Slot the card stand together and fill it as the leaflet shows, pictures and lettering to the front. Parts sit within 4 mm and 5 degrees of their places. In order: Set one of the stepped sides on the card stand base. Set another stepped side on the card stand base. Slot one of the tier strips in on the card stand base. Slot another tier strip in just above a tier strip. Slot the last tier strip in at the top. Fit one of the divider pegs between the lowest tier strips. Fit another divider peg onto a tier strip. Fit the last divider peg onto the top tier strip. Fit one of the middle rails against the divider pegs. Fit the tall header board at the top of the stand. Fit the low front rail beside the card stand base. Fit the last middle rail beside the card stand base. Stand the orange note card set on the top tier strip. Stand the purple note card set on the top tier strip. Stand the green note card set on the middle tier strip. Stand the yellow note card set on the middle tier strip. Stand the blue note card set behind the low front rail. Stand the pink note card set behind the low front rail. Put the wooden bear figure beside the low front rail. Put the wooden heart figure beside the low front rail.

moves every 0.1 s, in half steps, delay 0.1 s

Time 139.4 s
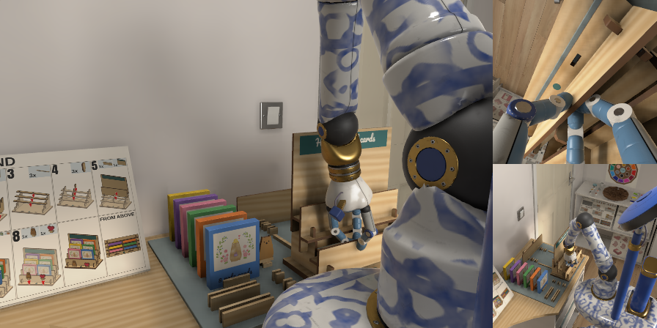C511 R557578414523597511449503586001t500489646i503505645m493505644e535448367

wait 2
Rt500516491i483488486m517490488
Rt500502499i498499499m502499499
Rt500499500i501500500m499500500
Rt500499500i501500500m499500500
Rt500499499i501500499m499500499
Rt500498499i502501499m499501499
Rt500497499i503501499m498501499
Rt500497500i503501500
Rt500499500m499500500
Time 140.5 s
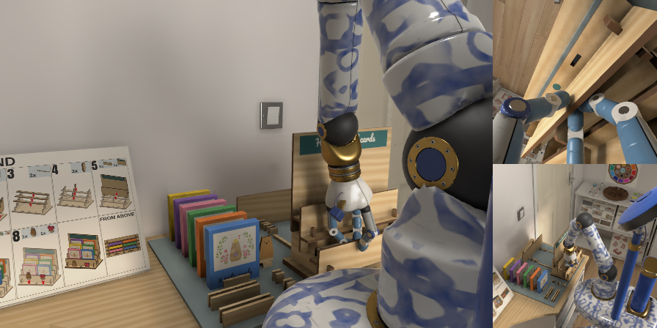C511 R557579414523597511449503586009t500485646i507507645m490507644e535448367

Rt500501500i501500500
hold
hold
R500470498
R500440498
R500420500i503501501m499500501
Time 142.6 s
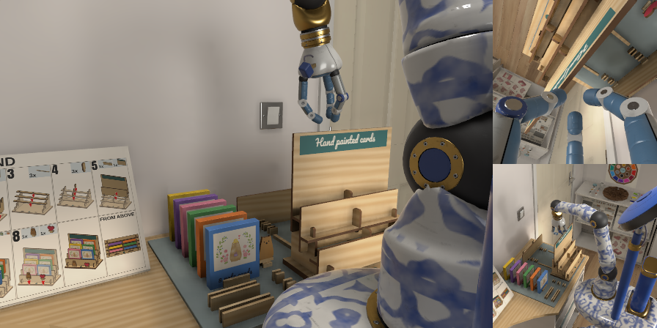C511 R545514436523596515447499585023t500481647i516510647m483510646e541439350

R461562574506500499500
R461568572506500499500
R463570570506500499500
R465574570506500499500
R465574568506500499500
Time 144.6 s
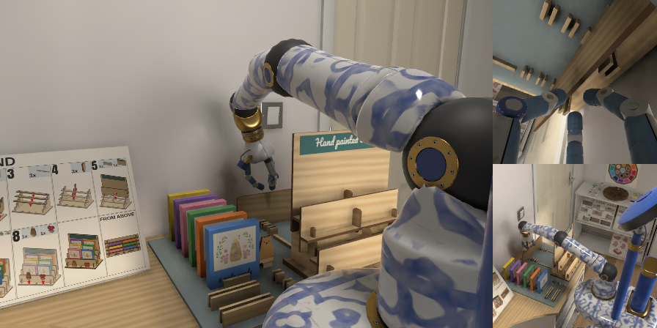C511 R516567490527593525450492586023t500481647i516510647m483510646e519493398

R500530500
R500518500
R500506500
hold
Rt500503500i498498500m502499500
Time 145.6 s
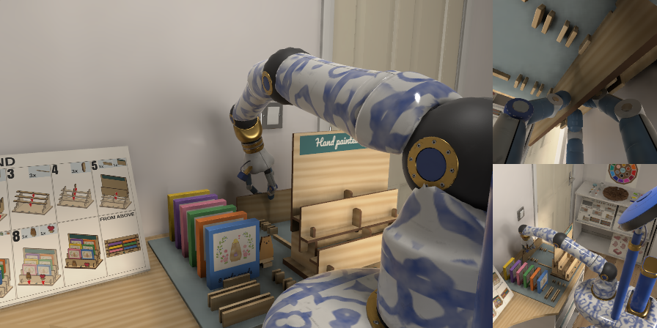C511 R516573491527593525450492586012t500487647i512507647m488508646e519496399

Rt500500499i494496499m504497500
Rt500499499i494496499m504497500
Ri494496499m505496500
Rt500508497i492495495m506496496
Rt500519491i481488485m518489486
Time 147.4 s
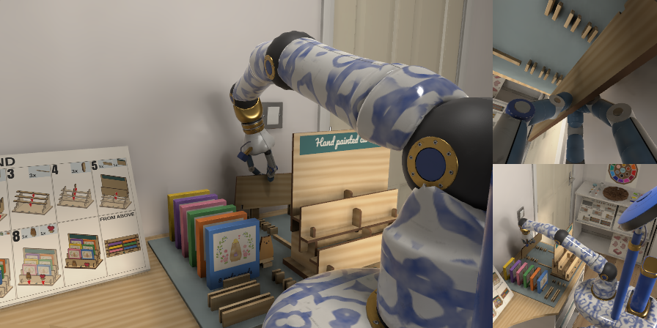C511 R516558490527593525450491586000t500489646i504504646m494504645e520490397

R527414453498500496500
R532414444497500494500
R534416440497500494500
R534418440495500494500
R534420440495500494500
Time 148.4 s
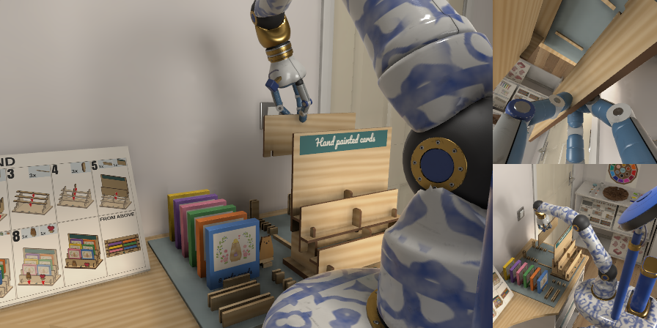C511 R533516461533591523448497585000t500489646i504504646m494504645e529450367

R529436449495500494500
R522454462
R512476481
R505492493
hold
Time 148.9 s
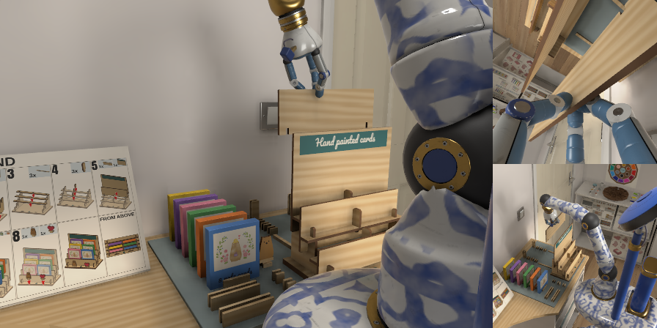C511 R540501448536591522448500585000t500489646i504504646m494504645e534442356

hold
R508482483500500498500
R520464464498500496500
R529456447498502496500
R532462442498502496500
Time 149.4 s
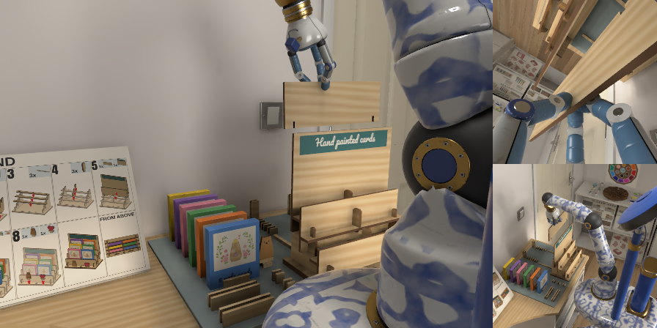C511 R543496443537590521448502585000t500489646i504504646m494504645e536441352

R530480443
R527502447498500496500
R521528454496502498500
R518550460498502500500
R515572466
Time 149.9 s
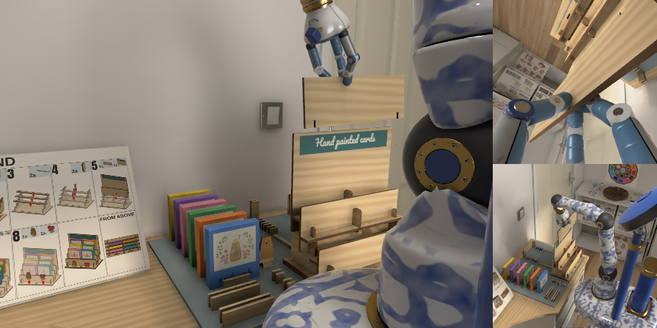C511 R551497429539590519449504586000t500489646i504504646m494504645e544436339

R513586469500500502500
R509592471
R507594475502500504500
R506594477
R506594479502500504500
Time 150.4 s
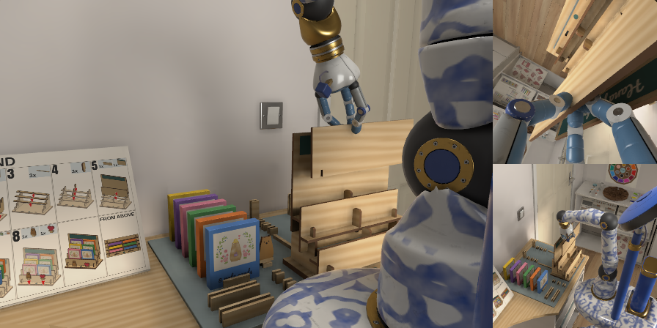C511 R554522421538590520449502586000t500489646i504504646m494504645e547435335

R505596485502500504500
R501590490502500504500
R499574494
R500556498
R500530500
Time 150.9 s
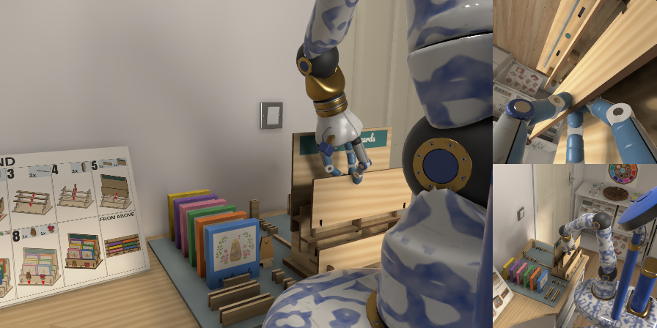C511 R554546419536591521449500586000t500489646i504504646m494504645e542437343

hold
hold
hold
hold
R498500502
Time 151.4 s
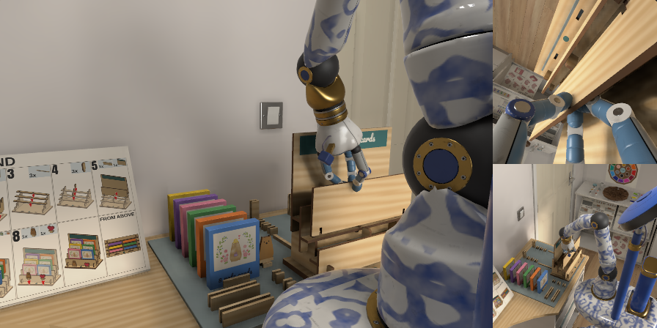C511 R554549419536591522449500586000t500489646i504504646m494504645e541438345

R497502506
R497506506498500498500
R499508506
R498508504
R500508500
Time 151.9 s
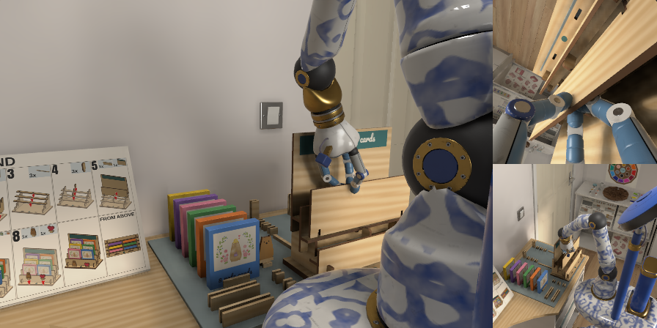C511 R554550420536591521449501586000t500489646i504504646m494504645e539438347

R500510498
R500510500
R500510500
R500510500
R500510500
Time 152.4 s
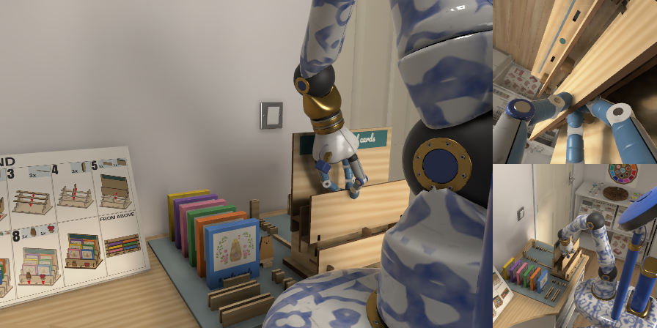C511 R554553420536591521449501586000t500489646i504504646m494504645e538439349

R500510500
R500510500
R500510498e488504505
R500510498
R500510500502498500500
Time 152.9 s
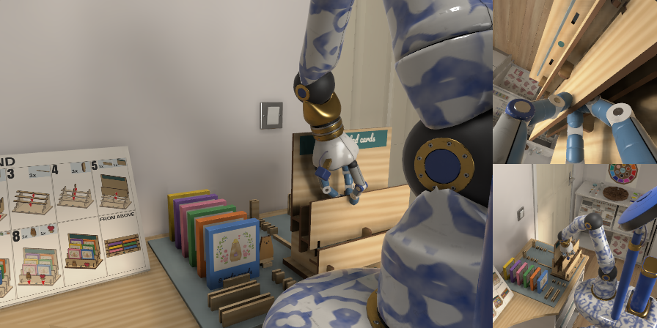C511 R554556420536591521449501586000t500489646i504504646m494504645e536440351

R502510500506498501500
R500510500509498505500
R500508500509496505500
R500508500511496505500
R500510500513496507500
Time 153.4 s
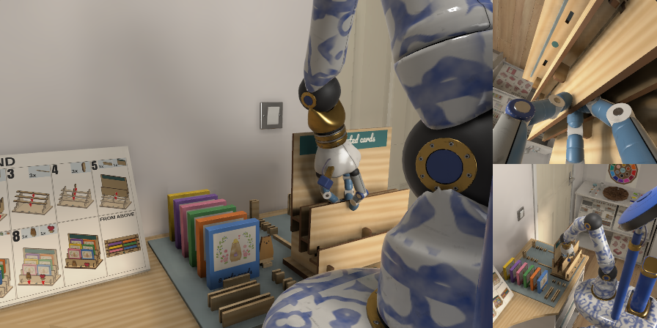C511 R554559420533591527447494584000t500489646i504504646m494504645e535440351

R500510500513496507500
R500510498511496507500
R500510498509496505500
R500510500509496505500
R500510500509496505500t500526483
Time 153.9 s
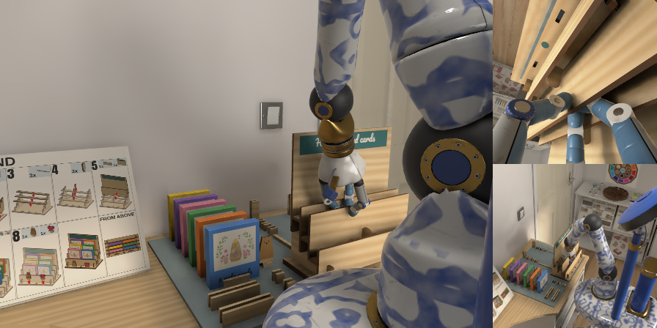C511 R554562420526589537444483581000t500489646i504505646m494505645e534440350

R500510498506498503500m529482472
R500508500504498504500
R500508502
R500508502502500500500
R500508502
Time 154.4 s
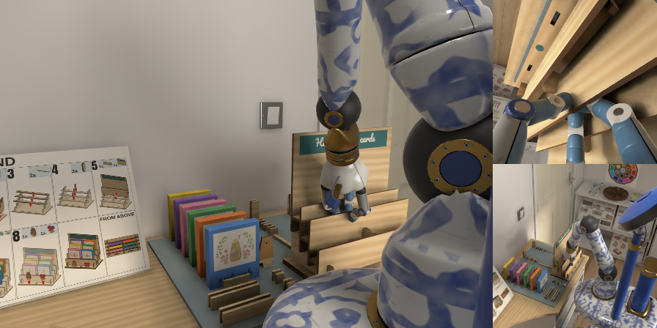C511 R554565420523588540444478580000t500489646i504505646m494505645e528442351

R500508500
R500508502
R500508502
R500508502
R500508500
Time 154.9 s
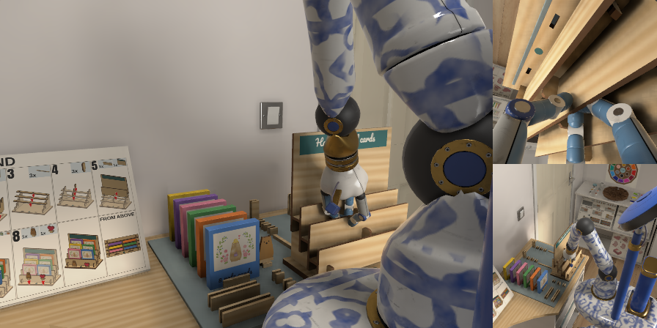C511 R554568420524588541444478580000t500489645i504505646m494505645e523444353

R498508500
R498508502
hold
hold
hold
hold
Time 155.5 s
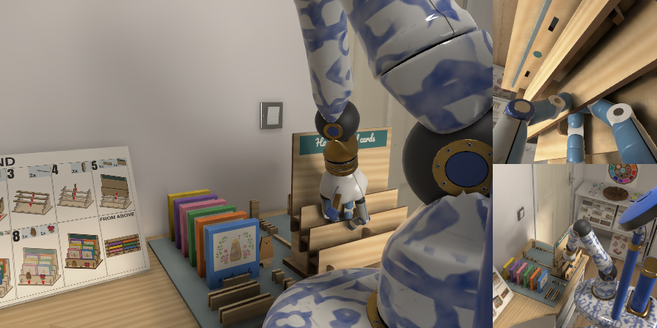C511 R554570420524588541444478580001t500489645i504505646m494505645e520446354

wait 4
Rt500515492i482488486m518489487
Rt500501499i498499499m502499499
Rt500499500i501500500m499500500
Rt500498500m499500500
Rt500498500i501500499m499500499
Rt500498500i501500499m499500499
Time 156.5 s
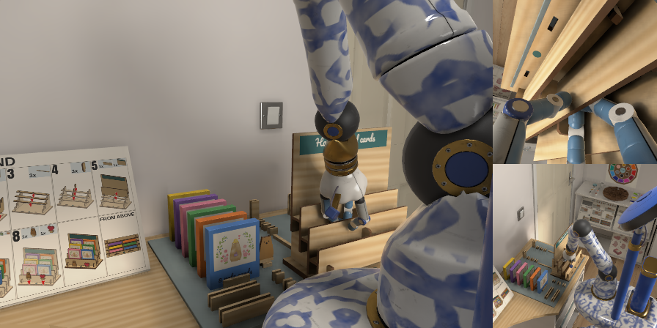C511 R553570420523588541444478580006t500487646i505507647m492507646e520446354

Rt500497499i502501499m498501499
hold
Rt500499500
Ri506502501m497501501
Rt500501501i506501501m497501501
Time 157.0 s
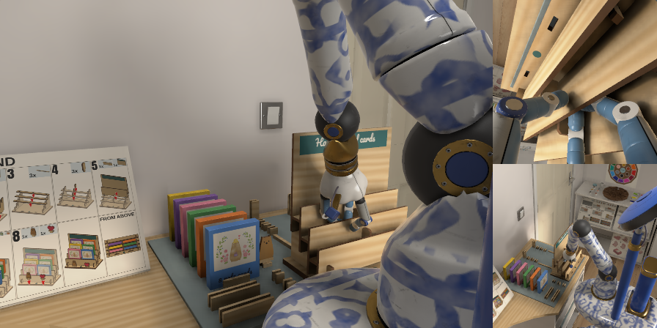C511 R554570420523588541444478580011t500483645i507508645m490508645e519447354

Rm497500501
Rt500500501
Ri502500500
hold
R500490498
R502472496498500500500
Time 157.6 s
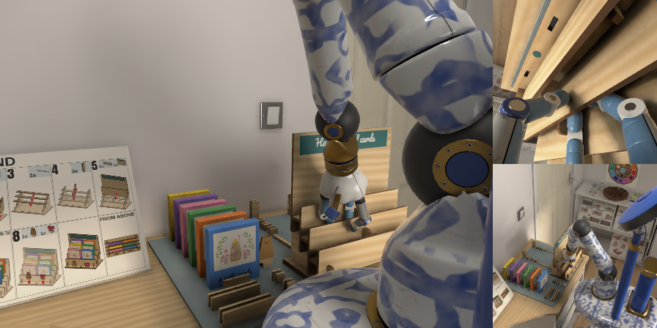C511 R554570420523588541444478580016t500484647i514509646m487508646e519447354

R507458489494500499500
R512456479489500495500
R505462469487500495500
R485470467492500499500
R459478468494502505500t500495500i504502500m495503500
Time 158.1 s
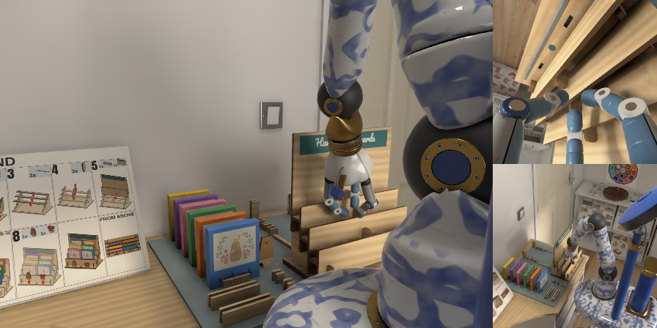C511 R555560416526590536443484581017t500484647i515509646m487508646e539438345

R432482469495502511500t500489500i509505500m490506500
R417484470495502513500t500488500i510505500m489506500
R409488473493502513500i507504500
R403492478493502515500t500497500
R402496486493502515500
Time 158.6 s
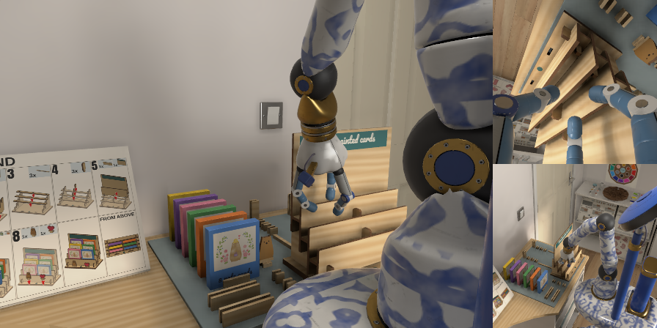C511 R537555407519593531446483582039t500472647i524513646m476514646e543436337

R401500498491502515500
R403506514491502515500
R407508530492500517500
R410510541490500517500
R415514551490500517500
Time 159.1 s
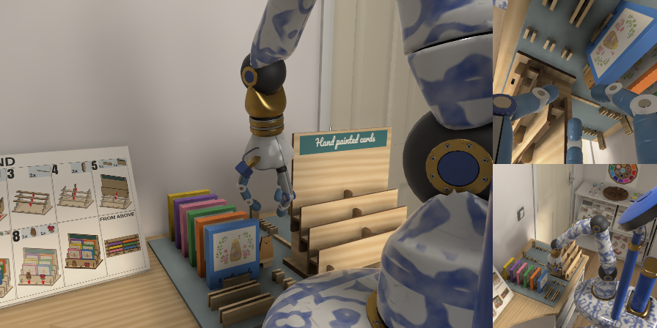C511 R510555408507597524450482585042t500471647i525514646m475514646e534438342

R417518555492500517500
R427518550492500517500
R442516542493500515500
R463514530
R483508514500500504500
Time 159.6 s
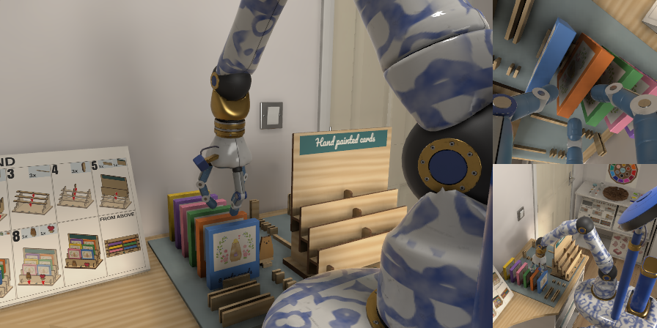C511 R489559420494599515452484586042t500471647i525514646m475514646e525445357

hold
hold
R500516502500500502500
R498532502
R498538502
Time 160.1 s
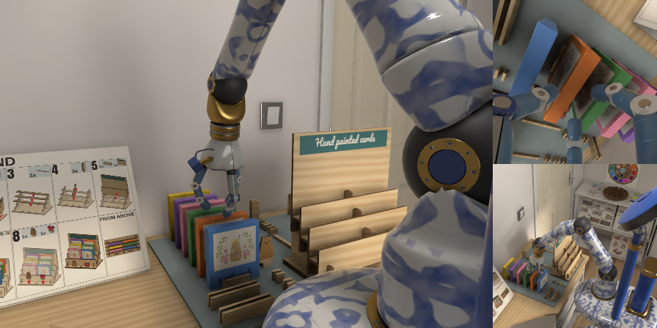C511 R486561422492599515453483586042t500471647i525514646m475514646e523447359

R500532502
R500518502
R500506500
hold
Rt500503500i498499500m502499500
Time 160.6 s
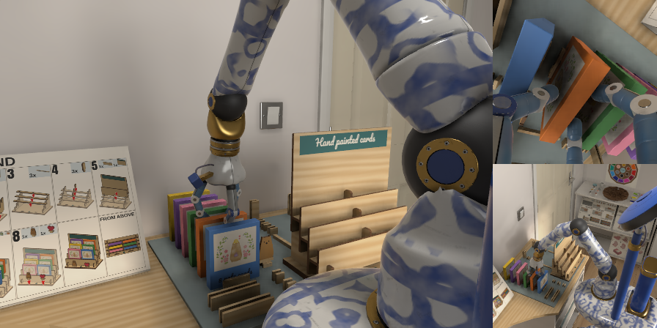C511 R486568422492598515453483586042t500471647i525514646m475514646e521450363

Rt500509500i493496500m507496500
Rt500512500i490494500m510495500
Rt500503499i496498499m504498499
Rt500511495i486492493m514492493
Rt500521488i475485483m524485483
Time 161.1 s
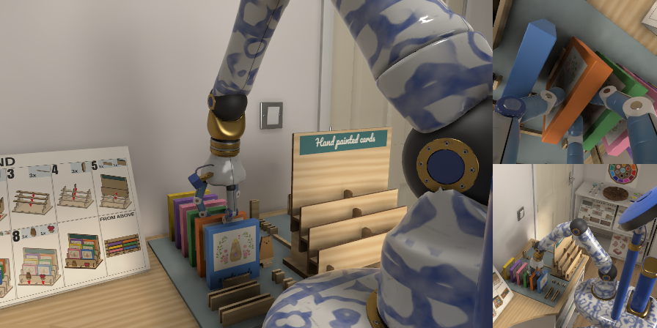C511 R486568422492598515453483586028t500478647i519512647m481512647e521450363

Rt500527485i471482478m528482479
Rt500526485
Rt500528485i481482484m519483484
Rt500528484i482483484
hold
R500492502
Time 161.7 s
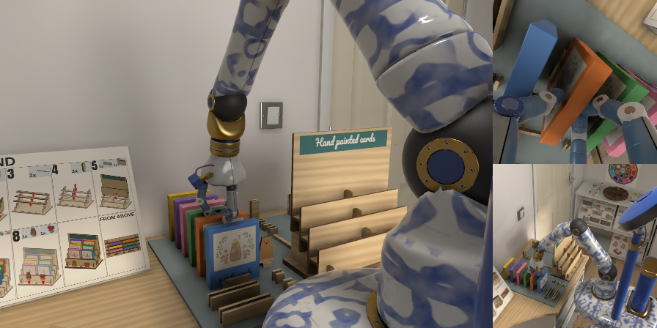C511 R486568422492599515453483586013t500479646i505510641m494510641e521450363

R500468500t500527486i483483485m518483485
R502442500
R504420498
R509408493t500526486i485485487m516486487
R523404488500502502500t500525486i486486488m514487488
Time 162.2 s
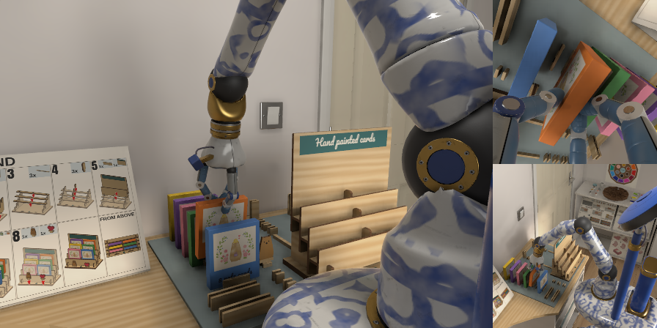C511 R487557422492598515453483586012t500479647i505509641m494509641e525446357

R538404482500502504500t500524487i487487489m513487489
R551414473498502504500i488488490m512488490
R561428466496502502500t500523488
R570444455496502502500i489488491m512488491
R579456450494504503500
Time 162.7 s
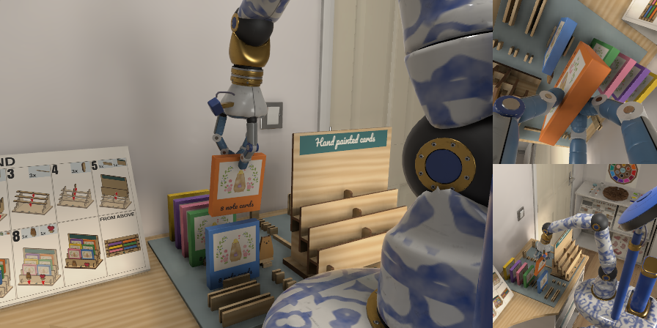C511 R498533416489598516455481587012t500479647i505509641m494509641e539437341

R586466455
R585478471m511489491
R592484495500500500500
R598488514502500500500
R601492528504500500500
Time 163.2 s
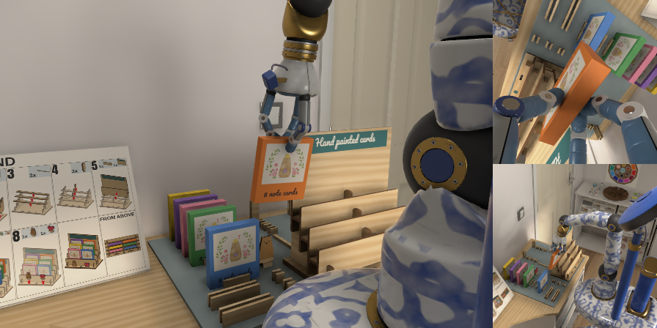C511 R521524408486598515456481588012t500479647i505509641m494509641e552434326

R600494536508500499500
R599496542508498499500
R599496544508498499500
R599498546508500499500
R595500546510500499500
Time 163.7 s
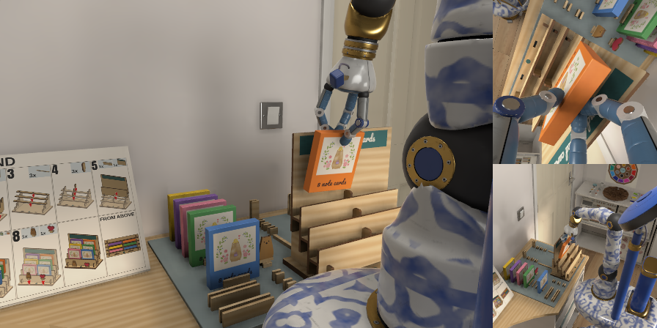C511 R548523418485597520455475586012t500479647i505509641m494509641e553434329

R593504549510498499500
R590508551508498499500
R571514549506500499500
R548518539
R524512522
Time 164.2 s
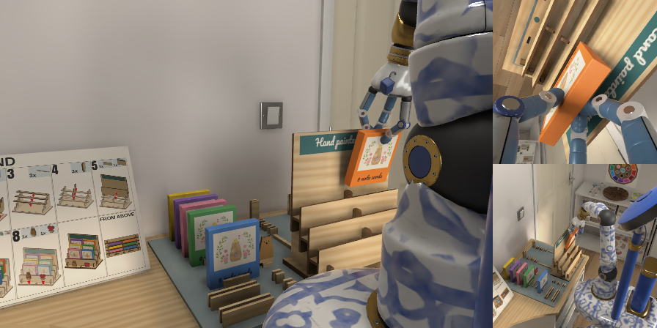C511 R572524432484595526454469583012t500479647i505509641m494509641e552437345

R507504507
hold
R498500498502500498500
hold
Ri490489492m511489492
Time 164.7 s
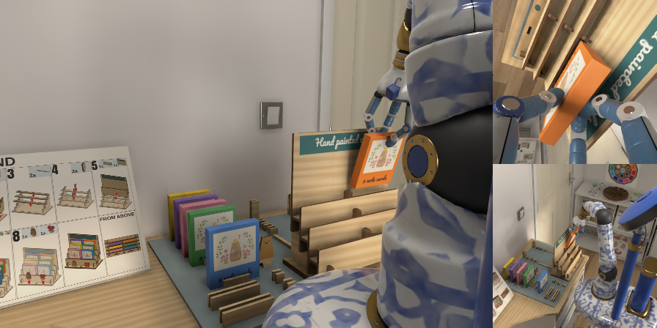C511 R575526435484595527454468583012t500479647i505509641m494509641e552438349

hold
R498502502
R496506504
R495508507502500502500
R497508506
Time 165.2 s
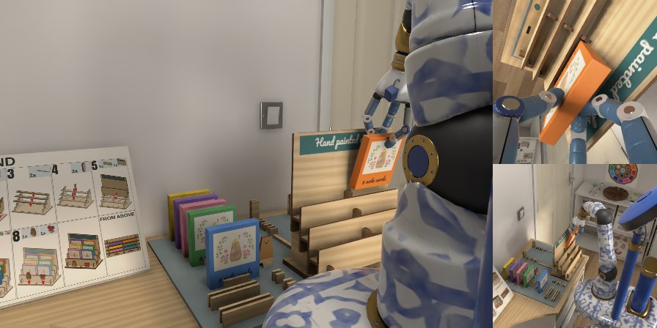C511 R574527435485595528454468583013t500479647i505509641m494509641e552438349

R496508504
R496508504e491504509
R496508504
R497508506
R496508504502500502500
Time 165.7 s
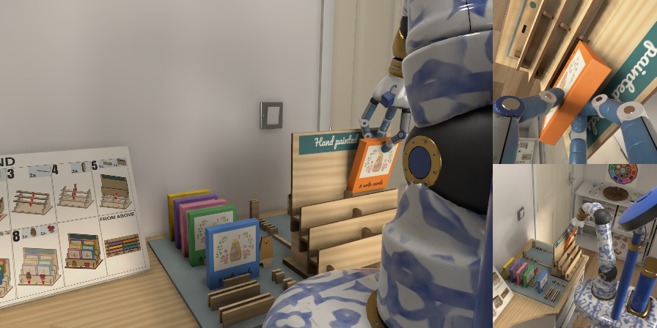C511 R573529437484595528455467583013t500479647i505509641m494509641e550439351

R496508504
R498508504
R498510504502500500500
R498510504
R498508504502500502500
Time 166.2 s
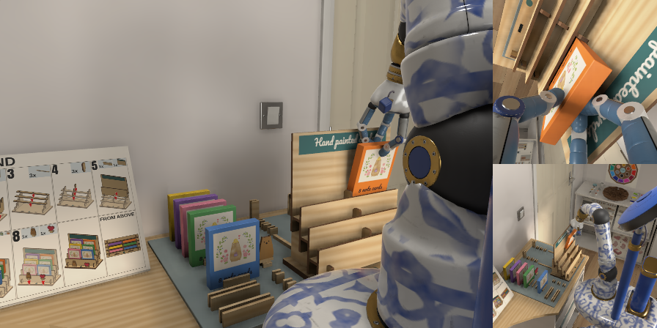C511 R573532438483594529455466583013t500479646i505510642m494510642e550440353

R498508504
R498510504
R496510504t500521489i489487490m511487490
R496510504504500502500
R496510504
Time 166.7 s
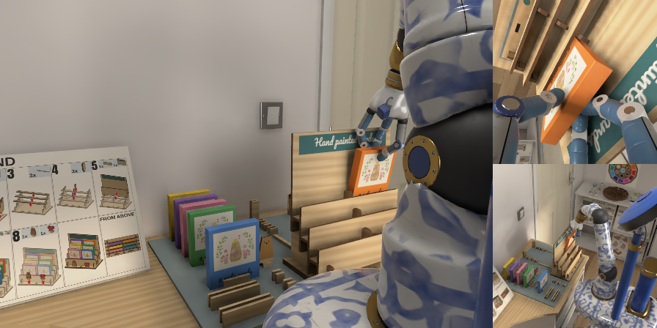C511 R572535439483594530455466582014t500479646i505510642m494510642e550440355

R498510504
R498508504t500522489i488486489m513486489
R498504502
hold
hold
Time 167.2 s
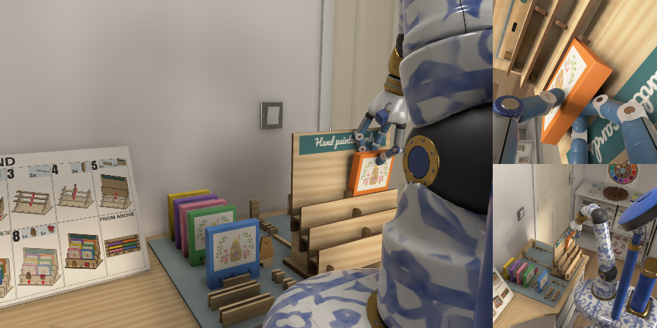C511 R572537440483594531455465582014t500479646i505510642m494510642e550441356

R498502502t500523488i486488488m514488488
Rt500519491i490490492m511490492
Rt500509496i501496499m498494499
Rt500498500i511502504m487500504
Rt500496501i514504505m484501505
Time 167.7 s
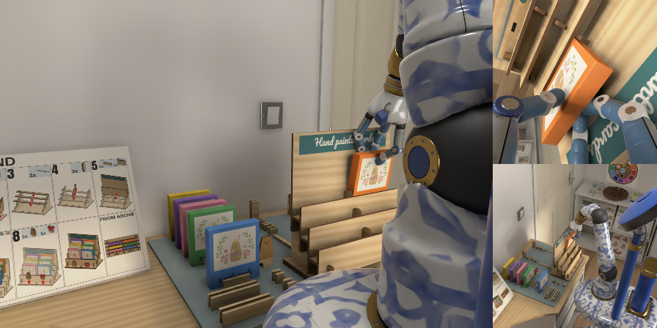C511 R572537440483593531455464582016t500479646i506512642m493511642e550441356

Rt500496501i516504504m485504504
Rt500497501i514502503m489502502
Rt500499500i511501502m492501501
hold
Rm498501500
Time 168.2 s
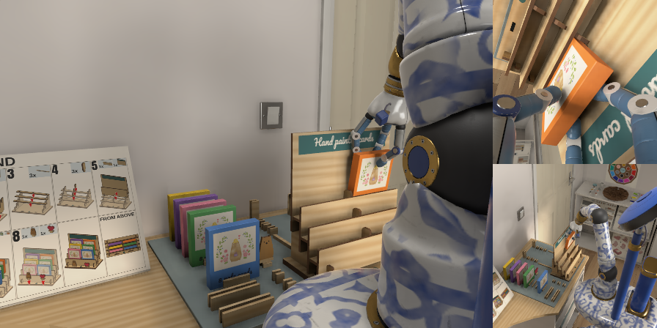C511 R572537440482593531455464582039t500474647i526513647m475512647e550441356

Ri501501500
Ri500501500m501501500
Ri498501499m502501500
Ri497501499m503501500
R500486500504500502500i497501499
R500468500513500507500i497501500m503501500
R499460494513500507500i497501500
R501462488m502501500
